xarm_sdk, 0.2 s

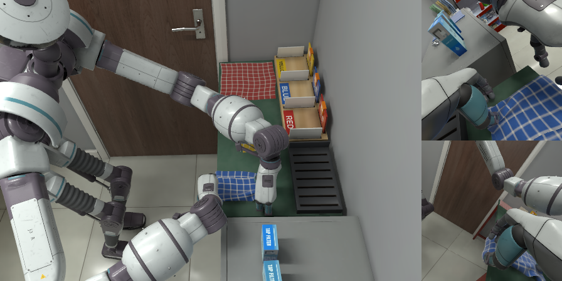R 575 -202 34, 0 24 -97, 0 97 24, 36, tips 21 30 153, 30 86 155, 6 86 155. L 760 -208 32, 1 24 -97, 1 97 24, 36, tips 22 -30 153, 30 -86 155, 6 -86 155. Base. Camera 689 -820 1125, -8 62 -78, 100 3 -8
right.set_servo_cartesian([575.1, -201.8, 33.9, 166.1, 0.3, 179.9])
right.set_gripper_position(258)
right.move_thumb(21.5, 29.9, 153.0)
right.move_index(29.7, 86.3, 154.6)
right.move_middle(5.9, 86.3, 154.7)
left.set_servo_cartesian([760.3, -208.0, 31.7, 165.9, 0.5, 179.3])
left.set_gripper_position(257)
left.move_thumb(21.6, -29.6, 153.1)
left.move_index(30.0, -86.4, 154.8)
left.move_middle(5.6, -85.7, 154.6)
base.move(0.0, 0.0, 0.0)

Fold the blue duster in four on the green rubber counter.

right.set_servo_cartesian([575.5, -204.0, 37.9, 166.1, 0.3, 179.9])
right.set_gripper_position(262)
right.move_thumb(21.4, 29.7, 153.0)
right.move_index(29.6, 86.4, 154.6)
right.move_middle(5.9, 86.5, 154.8)
left.set_servo_cartesian([760.2, -209.4, 35.7, 165.9, 0.5, 179.3])
left.set_gripper_position(259)
left.move_thumb(21.4, -29.8, 153.1)
left.move_index(29.8, -85.7, 154.3)
left.move_middle(5.7, -86.0, 154.7)
